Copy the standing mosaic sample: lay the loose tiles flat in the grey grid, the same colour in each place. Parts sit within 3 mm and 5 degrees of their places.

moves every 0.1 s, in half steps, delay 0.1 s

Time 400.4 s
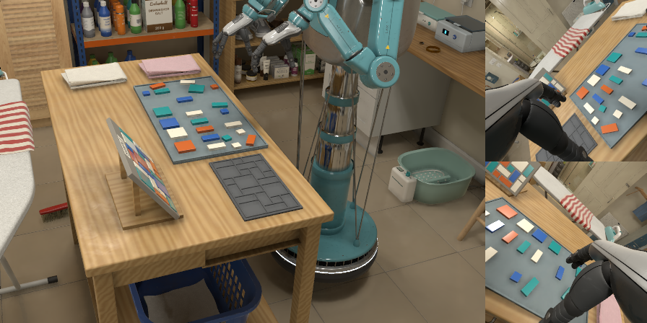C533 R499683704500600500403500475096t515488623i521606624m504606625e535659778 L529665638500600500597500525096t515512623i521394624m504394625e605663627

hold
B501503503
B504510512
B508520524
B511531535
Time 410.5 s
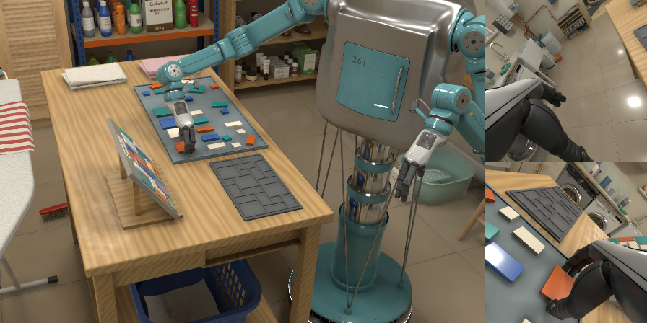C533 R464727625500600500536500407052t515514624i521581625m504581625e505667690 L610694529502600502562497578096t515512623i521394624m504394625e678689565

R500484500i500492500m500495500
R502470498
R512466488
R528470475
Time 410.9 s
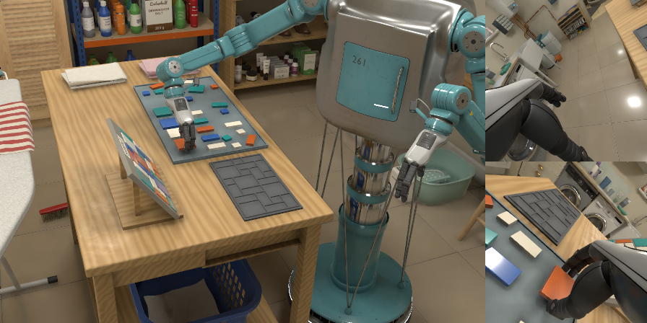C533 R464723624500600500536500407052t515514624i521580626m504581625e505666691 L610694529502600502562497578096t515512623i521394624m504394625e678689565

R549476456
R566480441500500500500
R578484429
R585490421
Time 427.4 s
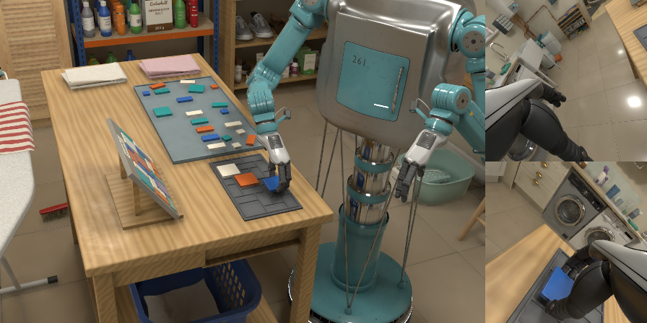C533 R532723572500600500536500407051t516512625i522578625m504579625e524688664 L610694529502600502562497578096t515512623i521394624m504394625e678689565

R502514500496500509500
R500514500t501509500i499495500m500497500
R500510500t500503500i500498500m500499500
R500506500t500499500i500501500m500501500
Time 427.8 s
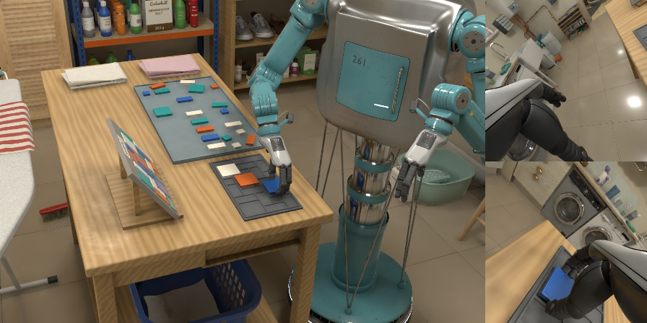C533 R532726572495600498536500407052t516512625i521579625m504579625e525688666 L610694529502600502562497578096t515512623i521394624m504394625e678689565

Rt500499500m500501500
Rt500498500i500502500m500502500
Rt500498500i500502500m500503500
R500498500t500497500i500503500m500503500
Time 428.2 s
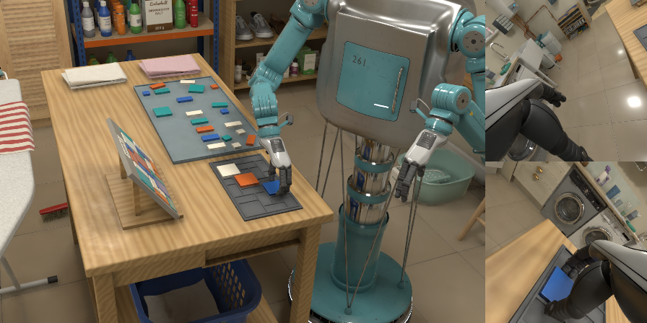C533 R532727572495600498536500407055t516510625i521580625m504580625e525689666 L610694529501600502562497578096t515512623i521394624m504394625e678689565

R500486500
R496474503500502500500t500498500i500504500m500504500
R484474513500506500500t500498500i500505500m500505500
R471480530500512500500
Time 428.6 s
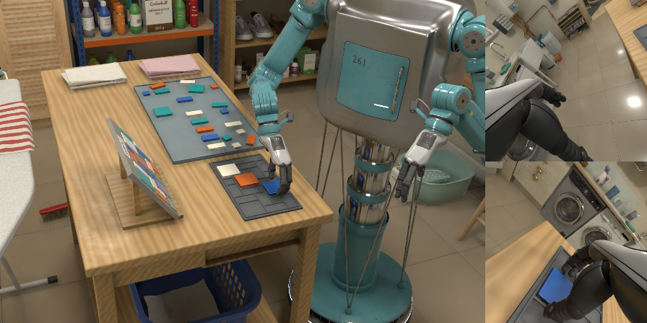C533 R532723573495600498535500406063t515507625i521585625m504585625e524688666 L610694529501600502562497578096t515512623i521394624m504394625e678689565

R452484551500522500500
R437486568500530498500
R426488583500534498500e498486588
R421490592500538500500
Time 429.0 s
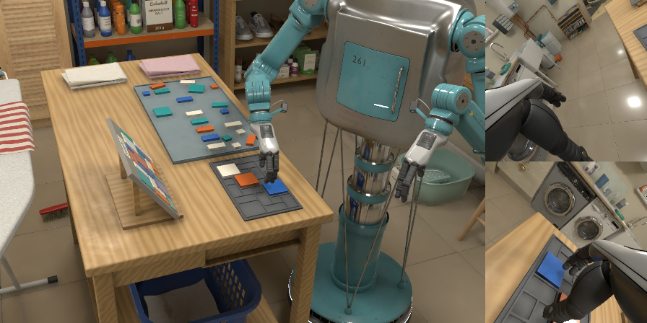C533 R523720582495600498522499402066t515506625i521587625m504588625e522686676 L610694529501600502562497578096t515512623i521394624m504394625e678689565

R422492596500540500500
R424494597500540500500
R427496601500540498500
R429496602500542498500e528466584
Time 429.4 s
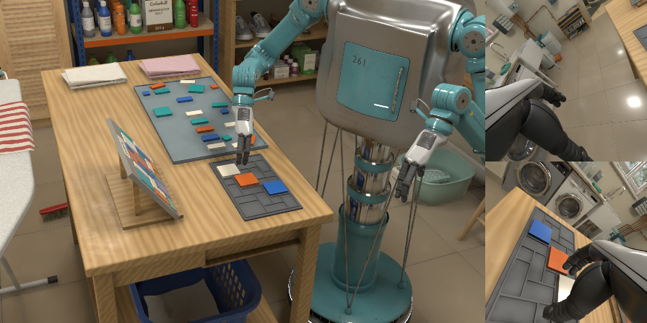C533 R504718605495600499490499401066t515506625i521587625m504588625e524678701 L610694529501600502562497578096t515512623i521394624m504394625e678689565

R434496604500542500500e538470576
R436496607500542500500e543472569
R439496609500542500500e550476562
R443498610502542500500e554482551
